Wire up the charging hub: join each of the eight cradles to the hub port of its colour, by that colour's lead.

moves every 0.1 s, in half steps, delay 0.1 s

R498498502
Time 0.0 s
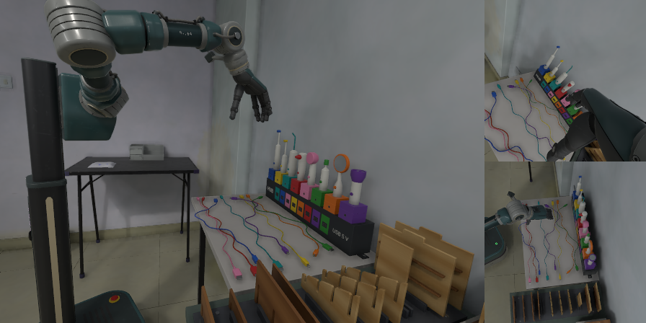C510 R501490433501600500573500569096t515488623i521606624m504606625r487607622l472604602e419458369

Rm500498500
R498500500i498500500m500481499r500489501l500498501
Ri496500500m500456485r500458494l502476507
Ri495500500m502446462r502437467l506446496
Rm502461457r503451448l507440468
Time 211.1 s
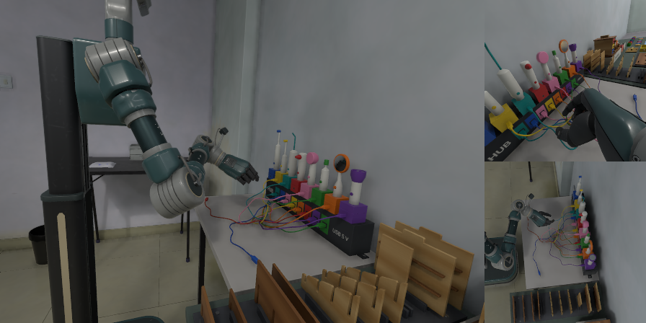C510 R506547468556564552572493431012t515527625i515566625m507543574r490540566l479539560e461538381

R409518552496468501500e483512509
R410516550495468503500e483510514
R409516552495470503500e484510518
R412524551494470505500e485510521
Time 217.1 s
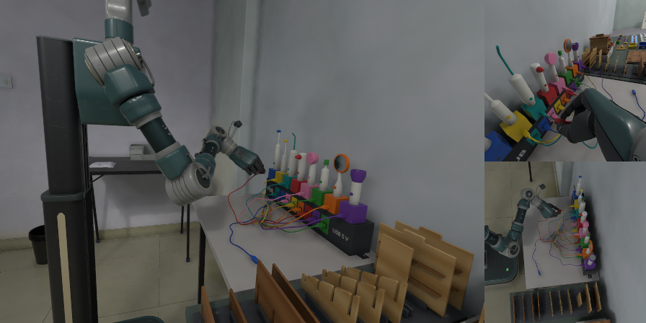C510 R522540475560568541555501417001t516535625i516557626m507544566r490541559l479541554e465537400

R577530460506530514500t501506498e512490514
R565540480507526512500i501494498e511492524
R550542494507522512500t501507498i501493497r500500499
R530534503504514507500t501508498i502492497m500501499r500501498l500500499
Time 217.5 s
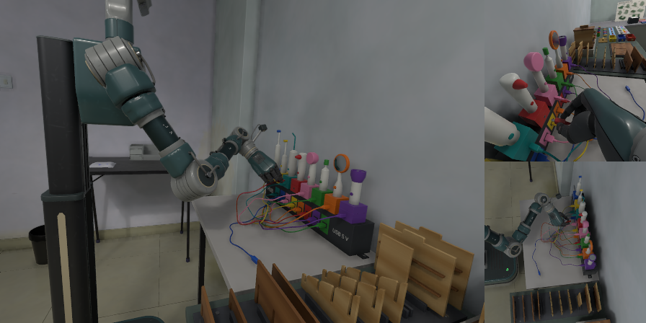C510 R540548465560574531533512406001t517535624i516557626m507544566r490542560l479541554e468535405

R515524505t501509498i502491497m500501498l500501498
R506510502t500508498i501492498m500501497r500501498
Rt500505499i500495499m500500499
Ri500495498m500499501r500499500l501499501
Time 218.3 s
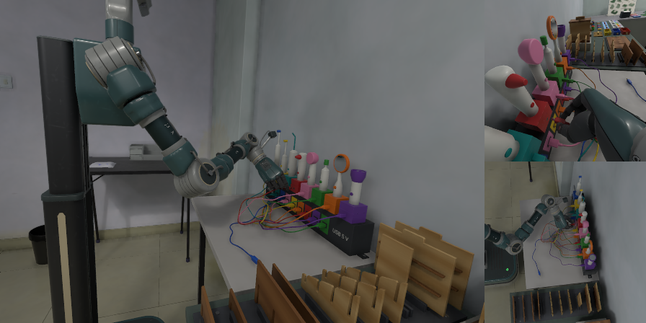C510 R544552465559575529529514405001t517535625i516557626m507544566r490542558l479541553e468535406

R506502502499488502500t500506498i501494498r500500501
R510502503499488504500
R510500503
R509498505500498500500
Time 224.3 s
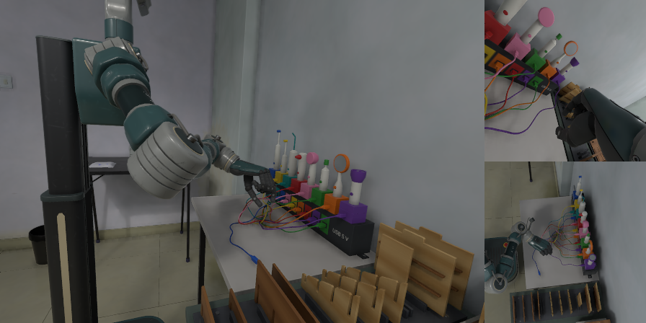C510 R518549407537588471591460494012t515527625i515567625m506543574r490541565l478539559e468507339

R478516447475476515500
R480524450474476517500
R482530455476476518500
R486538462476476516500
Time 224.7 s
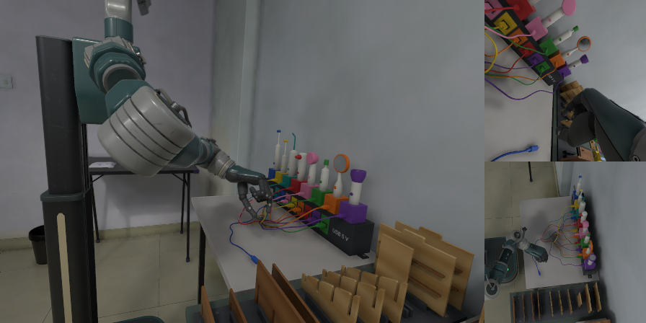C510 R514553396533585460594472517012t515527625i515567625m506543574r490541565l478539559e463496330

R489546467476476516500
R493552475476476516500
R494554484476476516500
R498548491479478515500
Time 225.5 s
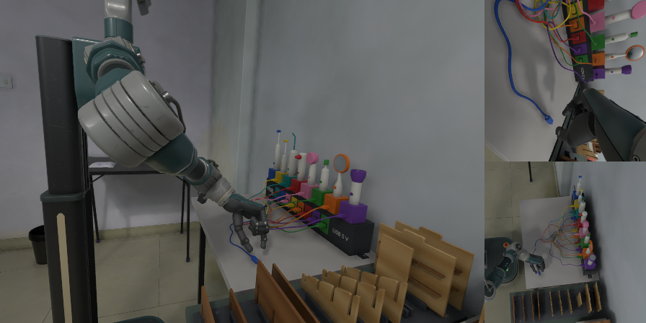C510 R512572388531578446588499548012t515527625i515567625m506543574r490541565l478539559e462496329

hold
hold
hold
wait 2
R498504501500494500500
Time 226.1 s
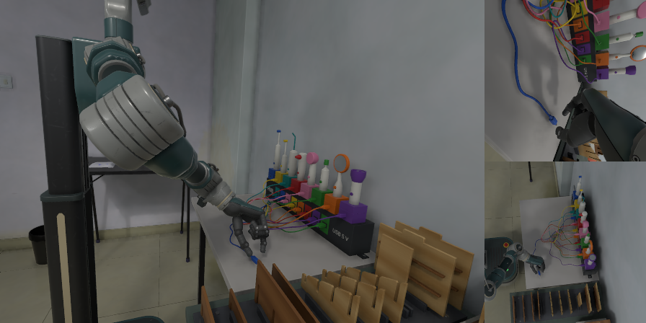C510 R512573388531578446587500549012t515527625i515567625m506543574r490541565l478539559e462497329

R495508503502488501500
R495510503502488501500
R496510501
R498510501
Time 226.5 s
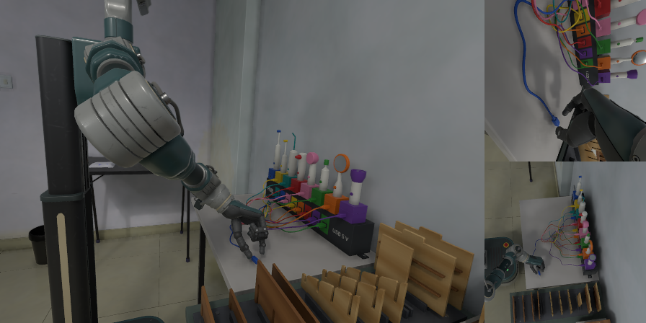C510 R512576388534579448584500555012t515527625i515567625m506543574r490541565l478539559e461496328

R498510501
R498510501
R498508501
R498506501
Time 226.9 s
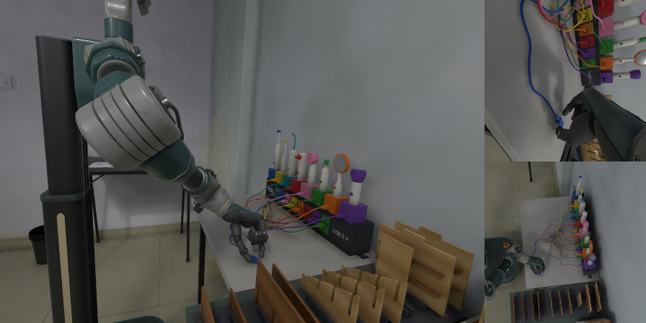C510 R512578388534579448584500555012t515527625i515567625m506543574r490541565l478539559e461497329

R498506501
R498506501
R498498501
hold
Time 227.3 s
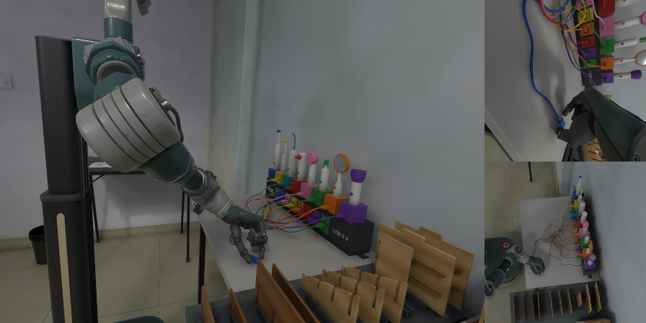C510 R512578388534579448584500555012t514527625i515567625m506543574r490541565l478539559e461498329

Ri500499500
hold
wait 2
R498502501498502499500t500503500i500498500
Rt500506500i500496500
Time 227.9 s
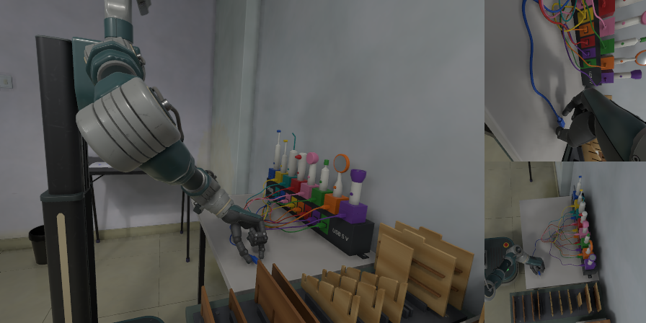C510 R512578388534578448584500554011t515528625i515566625m506543574r490541565l478539559e461498329

R498502501500502500500i500496500
Rt500505500i500495500
Rt501505500i501494500
Rt501505500i501494500
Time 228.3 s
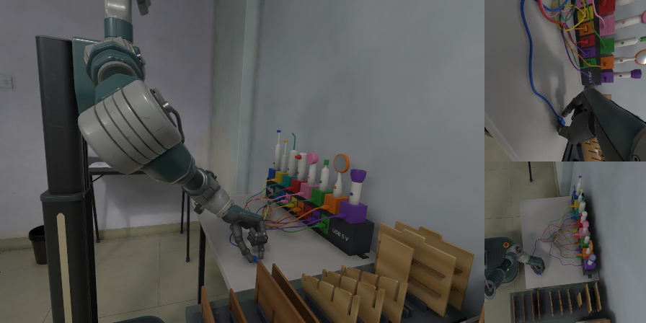C510 R512578389534578448585499553003t515535625i515563626m506543574r490541565l478539559e461498330

Rt500505500i501492500
Rt500505499i501492499
Rt500502499i501494498
R494502498t501506498i502490497m500500499
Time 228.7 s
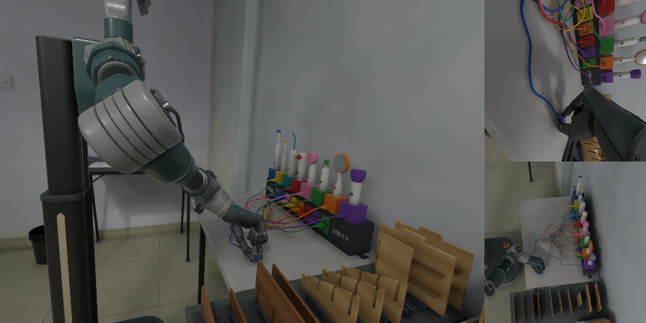C510 R512578389534578448584499553000t515537625i515561627m506543574r490541565l478539559e461498330

R494486498t501511496i502487495m500500497r500500497l501501498
R494466500499498502500t501513495i502486495
R494442505499492510500t501511496i502489496m500500497r500500497l501501497
R491428510499486518500t501507498i501493498m500500497r500500497
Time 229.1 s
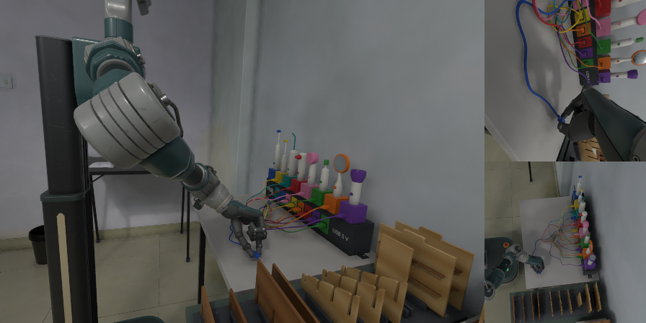C510 R511572388532579448583502556000t515537624i516559626m506544571r490541563l479540557e461493327

R486418519499480525500t501506498m500500497l500500498
R484414531498478529500i501494498m500500497r500500497l500500498
R480420546498476529500t501508498i501492498m500500497r500501498
R477430562496474528500t501509497m500500497r500501498l500501498
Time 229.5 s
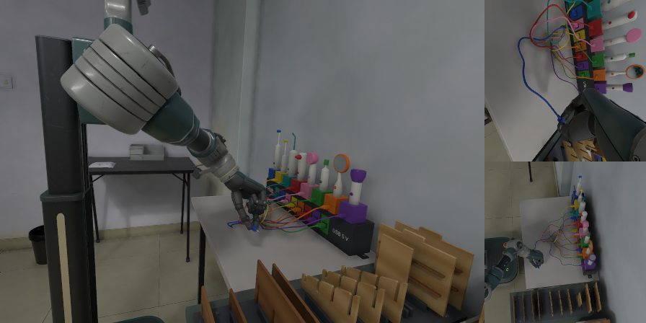C510 R509556393525583451573517566000t515537624i516559626m506544568r490541560l479540554e461484324

R474446578496474528500t501508498r500501498
R473460590494474527500t500506499i501493498
R471476598493472525500r500501500e567544568
R471486604491472522500r500500501l501500501e571546582
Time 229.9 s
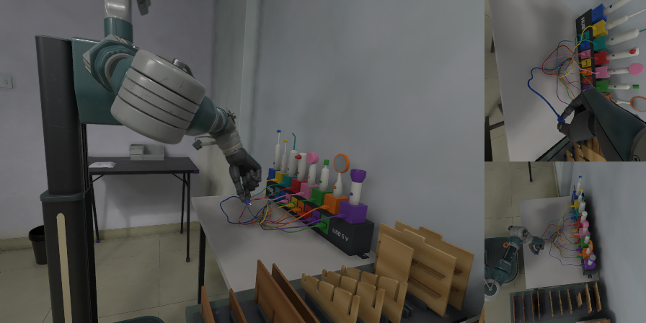C510 R502545413518586452550534580000t515537625i516559626m506544566r490542558l478541553e473491335

R474492607492472519500t501507498m500500501e567546595
R480494609493472515500e561540602
R484494610495472511500
R490494610496472507500
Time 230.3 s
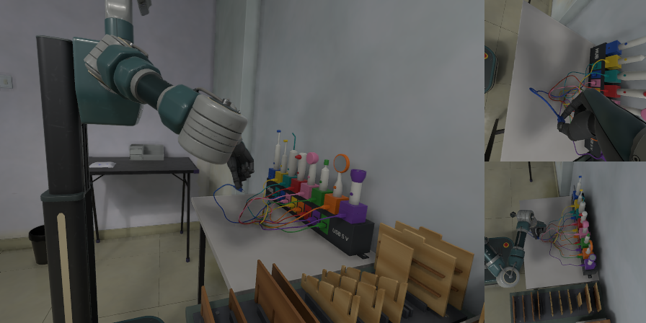C510 R498544436518585451528543586000t515537625i515560626m506544567r490542559l479541554e487500358

R494494609497472503500
R499494608500472500500
R503494607503472497500t501508497i502491497m500500499
R508496607504470493500t501509497i502490497r500500499l500500499
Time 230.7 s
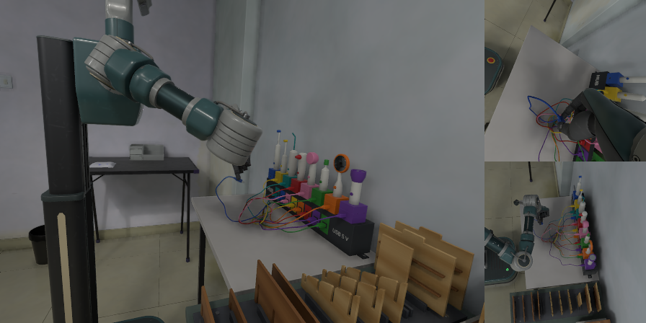C510 R498543460527585455509545589000t515537625i516559626m506544567r490542559l479541554e494503381

R512496606505470489500t501510496i502489496m500501498r500501498
R515496603508472488500t501511496i502488496m500501498l500501498
R522498601512472487500t501512496i502487496m500501498r500501498e506490564
R526502600515472486500m500500498
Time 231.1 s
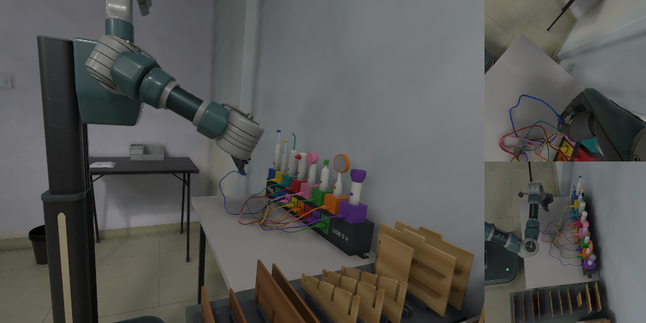C510 R502542480541584464494541591000t516538624i517559626m506545565r490543557l478542552e496502395

R534508596518472482500
R542516590520472483500
R552526578522472484500
R559532568522472484500
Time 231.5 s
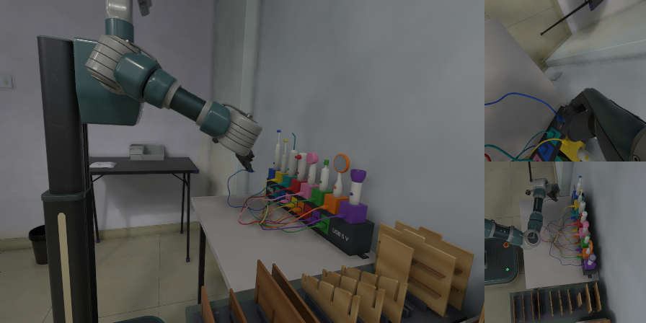C510 R513545504558581488477530593000t516538624i517559626m506545563r490543556l478542551e495502407

R558534551521476485500
R552532535518482489500
R540526518512490493500
R526518510
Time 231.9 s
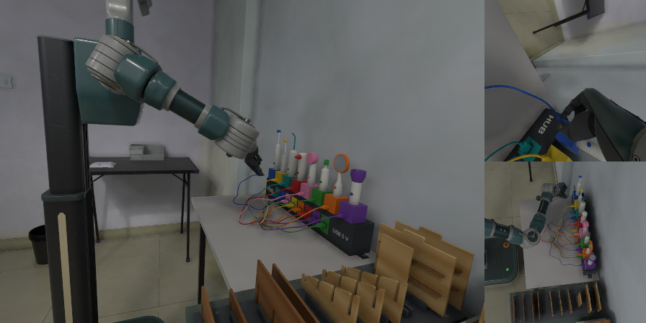C510 R524551513564577504467522592000t516538624i517559626m506545563r490543556l478542551e494504408

R511508505t502510497i501489496
Rt501506498i500492497
Ri500494498m500500502r500500501l500499501
Rr500499502
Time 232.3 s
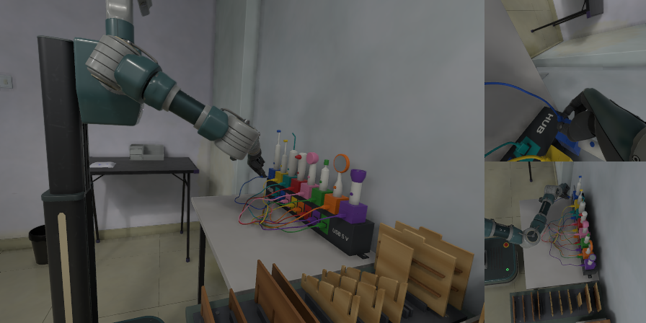C510 R526553514564576506467521592000t516537624i516559626m506545563r490543557l478542551e494505409

Rm500499503l501499502
Rt501508498i501492498
R506498502499500502500t501509497i501490497m500500501
R513494504499500504500m500501498r499501499l500501499
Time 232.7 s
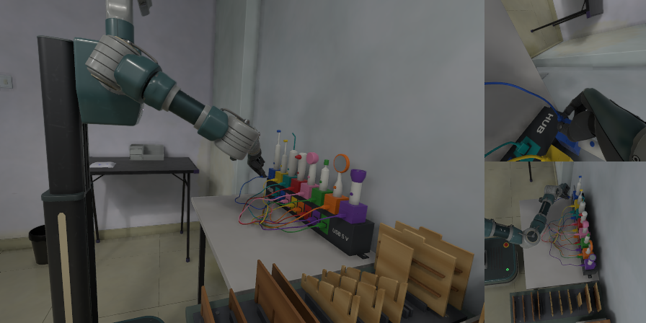C510 R526553514564576506467521592000t516538624i515560626m506544566r490542558l479541553e494505409

R513494506r499501498
R509498505l500501498
R507500504m500500499
R507500504m500500499r500500499
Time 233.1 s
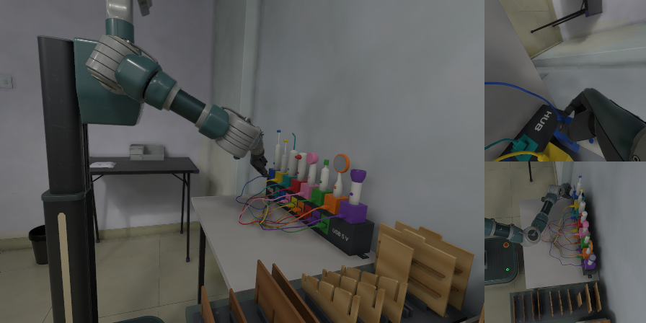C510 R530552515563578506466521592000t516538624i515560626m507545564r489543557l478542551e494504410

hold
R502498501t500509497i502489496
Rt500511497i502487496
R502500501500502500500t500513496i503485495
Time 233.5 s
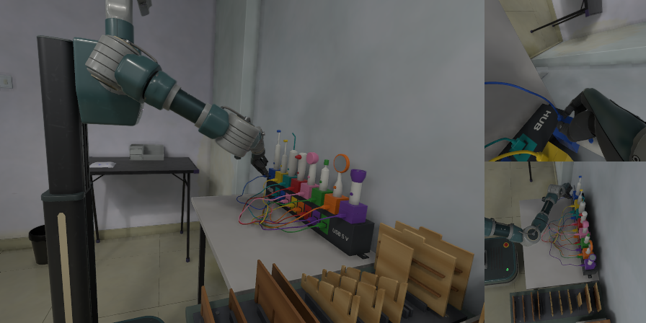C510 R530552515563578506466520592000t517538624i516559626m507545563r490543556l478542551e494503411

Rt500515495i503484494
Rt500517494i503482493
Rt501518493i503480492m500500499
Rt501522491i504477490
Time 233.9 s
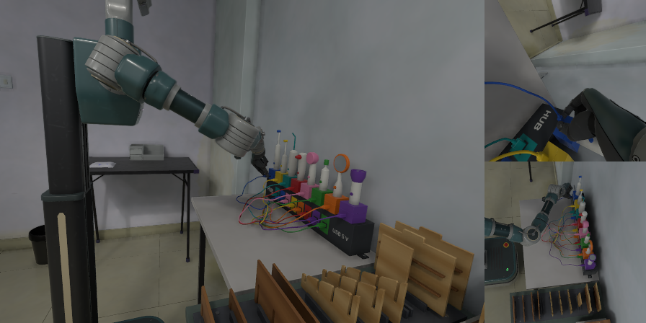C510 R530552515563578505467520592000t517538624i517559626m507545563r490543556l478542551e494504411

R502500501501498496500t501528487i504471486
R506498502502498492500t502528487
R508498500503498490500i506471486
R510500501503496490500i505470485
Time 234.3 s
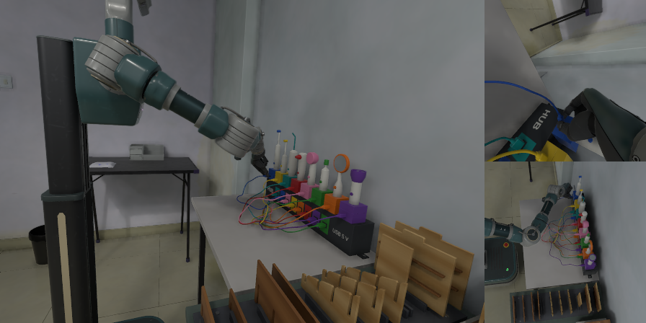C510 R531552515565575508466520592000t517539624i516559626m507545562r490543556l478542551e494504410

R513500500503496490500t501528487
R515500498503496489500
R518500497503496489500
R520500498503496489500
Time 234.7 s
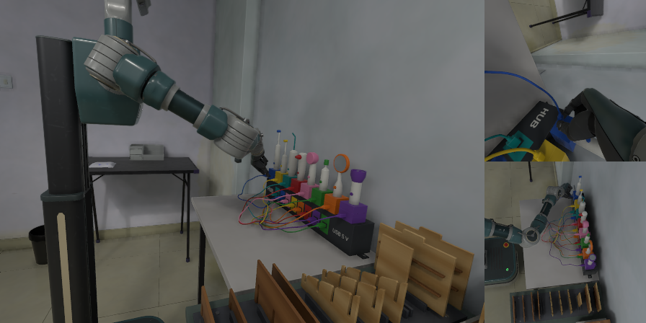C510 R531552515569571511464520591000t519539624i517559626m507545562r490543556l478542551e494505409

R523500499505496489500
R526500497503494489500t498527487
R528500496503494489500t499527487
R531498495503496489500
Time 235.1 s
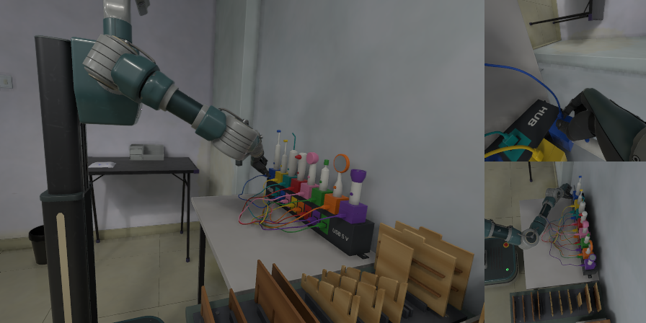C510 R532552515573566518460520590000t521541623i517560626m507545562r490543556l478542551e494506407

R530498497502498492500
R528500498
hold
hold
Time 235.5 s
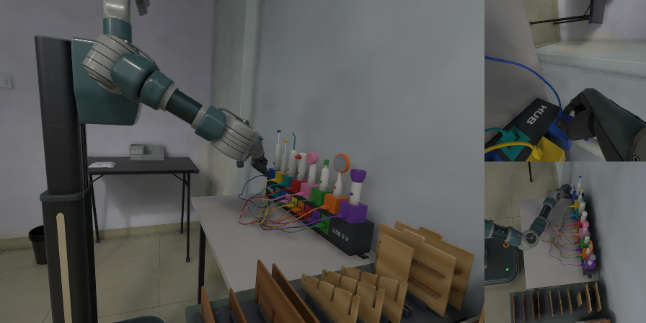C510 R532551515574565520459519589000t523542623i517561626m507545562r490543556l478542551e494506406

R521500494501500496500
R516500490501498496500
R514502488499492496500
R515502486499486496500
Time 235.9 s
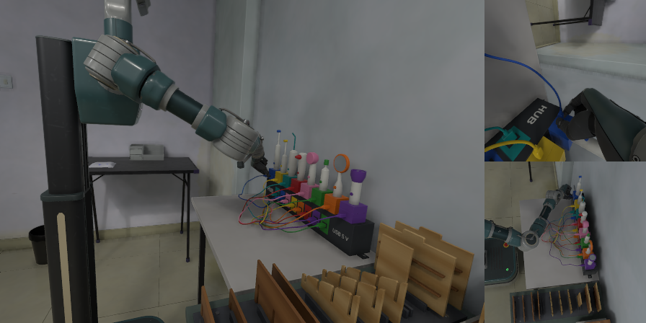C510 R532552515573564523455519587000t522543623i517561626m507545562r490543556l478542551e494505404

hold
R517500493499498498500
R519500493499500498500
R522500496
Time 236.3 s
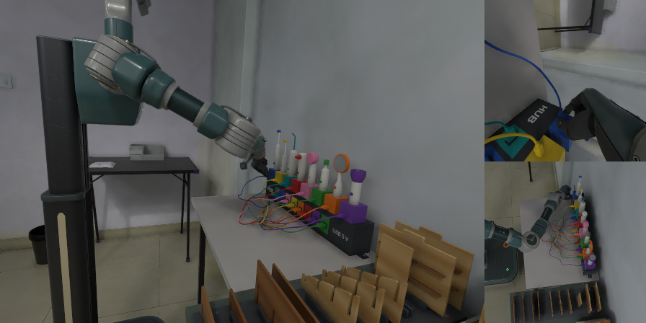C510 R532552514572564527450519585000t522543623i517562626m507545562r490543556l478542551e495503403

R524500497
R528500498e505488506
R524500497
R524498497
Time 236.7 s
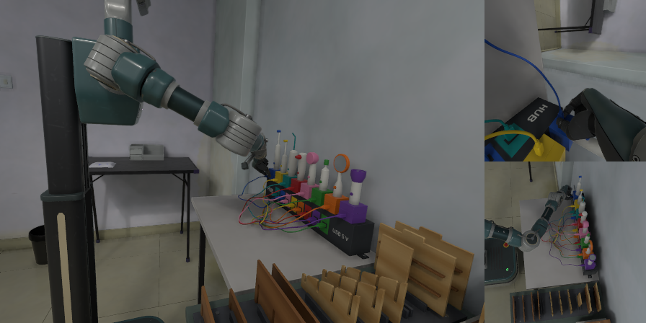C510 R533552515572564528450519584000t522543623i517562627m507545562r490543556l478542551e496502403

hold
hold
R509500498t498512495i502482494
R498500501t499500500i500499500
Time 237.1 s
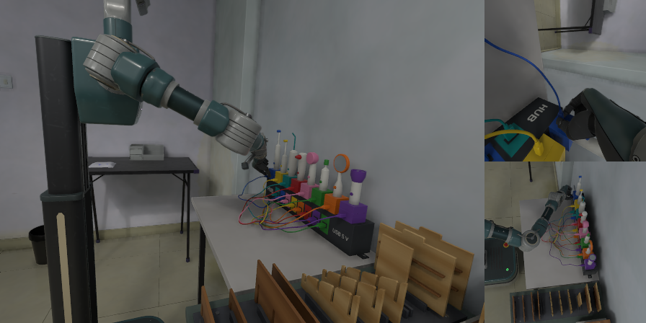C510 R533552515572564528450519584000t522543623i517562627m507545562r490543556l478542551e496502404

R498500501t500499500i500501500
Rt500499500i500501500
Rt500498500i500501500
Rt500497500i500501500
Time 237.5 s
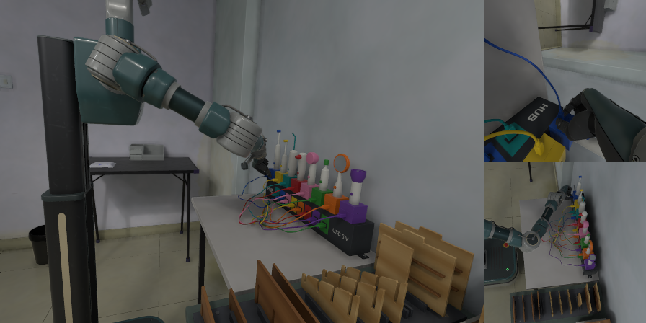C510 R534552515573563527452520585000t522541623i517565627m507545562r490543556l478542551e496503403

Rt497489501i499506499m500499504r500499502l500498502
R494496500t495483501i499510498m500499506r500498506l501497503
R486488498500502500500t495485501i499507499m500500507r500500505l501498505
R477480493501504502500t494487501i499502500m500500506r500499503l500500504
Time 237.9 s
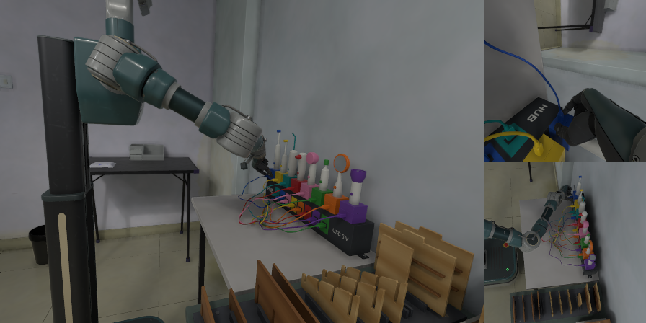C510 R532551514573563526452520585017t518526624i516574626m507544568r490541561l479539555e496503403

R467472490503512505500m500500505r500500502l500500503
R462468488505520510500t498498500i500499500m500500504r500500502
R454464486507526512500r500500502l501500502
R451462481507528512500t500501500r500500502
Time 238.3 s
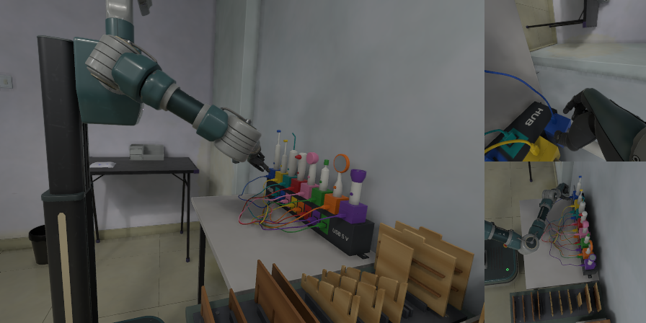C510 R525544511571567519463514592023t515520624i515573626m507544574r490541564l478539558e494506399

R449470474509530513500r500500502l500500502
R452482467509530513500l500500501
R451492462509530513500r500499501
R451494462507530512500
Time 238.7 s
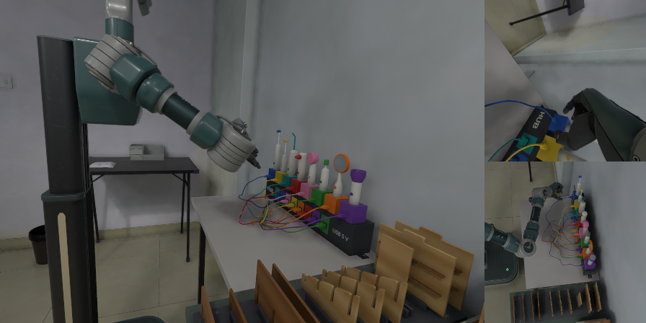C510 R515540504567573508483504598022t515521624i515573626m507544574r490541565l478539559e490513395

R453498467507526512500
R459502477505522510500
R467504486
R475502492499504502500
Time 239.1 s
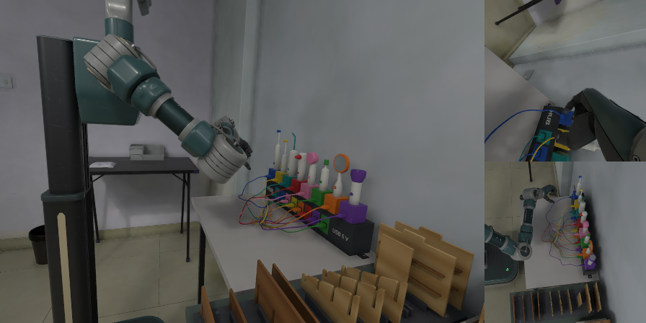C510 R506540498562578502498499600022t515521624i515573626m507544574r490540566l478539559e486519393

R485502495
hold
hold
hold
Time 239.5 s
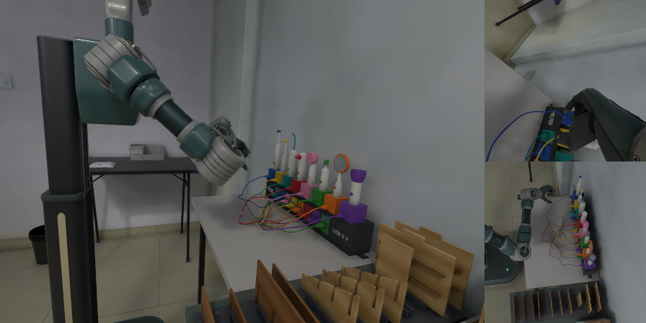C510 R504541497562578501499500600022t515521624i515573626m507544574r490540566l478539559e485519393

hold
hold
hold
hold
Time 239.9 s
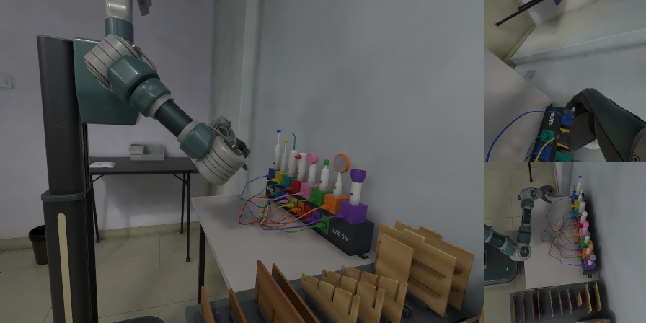C510 R504541497562578501499500600022t515521624i515573626m507544574r490540566l478539559e485519393

hold
hold
hold
hold
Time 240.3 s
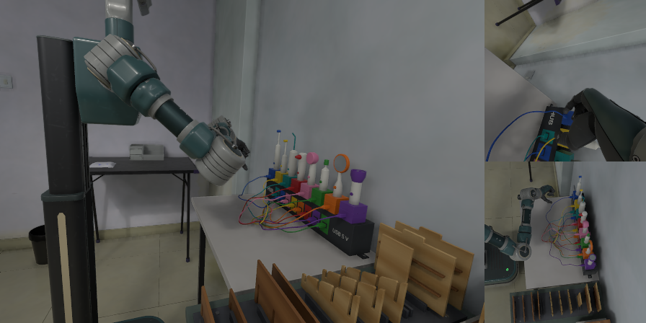C510 R504541497562578501499500600022t515521624i515573626m507544574r490540566l478539559e485519393

done
